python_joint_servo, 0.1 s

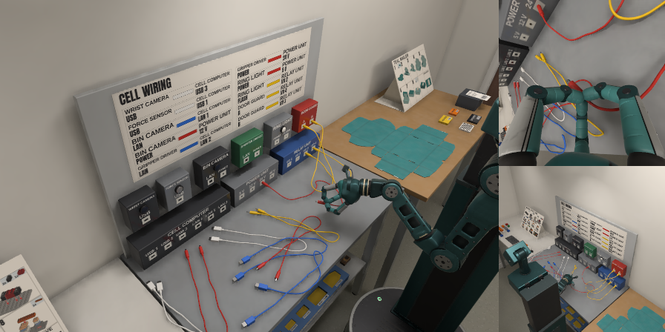R joints 91 -1 127 33 -51 154, 163 -444 74, 28 -59 -76, -32 69 -65, 1, tips 0 -5 133, 9 5 137, -9 5 137. Torso joints 584. Base. Camera 1043 18 976, -57 -55 -61, -70 71 1
arm.servo_j([1.585, -0.023, 2.225, 0.582, -0.898, 2.682])
arm.gripper.move(0.001)
arm.move_thumb(0.000, -0.005, 0.133)
arm.move_index(0.009, 0.005, 0.137)
arm.move_middle(-0.009, 0.005, 0.137)
torso.move(0.584)
base.move(0.000, 0.000, 0.000)

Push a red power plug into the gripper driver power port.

arm.servo_j([1.390, -0.061, 2.264, 0.102, -0.780, 2.914])
arm.gripper.move(0.000)
arm.move_thumb(0.000, 0.003, 0.127)
arm.move_index(-0.009, -0.005, 0.121)
arm.move_middle(0.007, -0.004, 0.122)
